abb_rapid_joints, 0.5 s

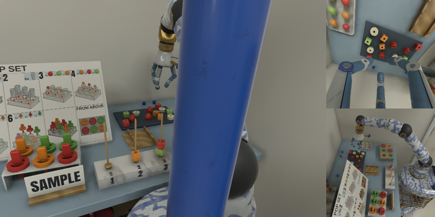R joints 9 39 -12 63 13 72 -99, 639 -140 163, 15 5 -99, 21 97 8, 39, tips 0 -28 147, 24 14 146, -24 14 146. Torso joints 475. Base. Camera -178 248 438, 82 -41 -40, -43 -90 5
MoveAbsJ [9.1,38.6,-12.0,62.9,13.4,71.8,-98.8], vmax, fine, tool0;
g_MoveTo 39.0;
Set_thumb [0.0,-27.7,146.7];
Set_index [23.8,13.7,146.4];
Set_middle [-23.7,13.9,146.3];
Set_torso [474.7];
Set_base [0.0,0.0,0.0];

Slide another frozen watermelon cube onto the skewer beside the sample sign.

MoveAbsJ [12.4,58.3,-11.5,40.6,15.3,72.0,-92.7], vmax, fine, tool0;
g_MoveTo 38.8;
Set_thumb [0.0,-27.8,146.3];
Set_index [23.4,14.1,146.5];
Set_middle [-23.9,14.1,146.4];
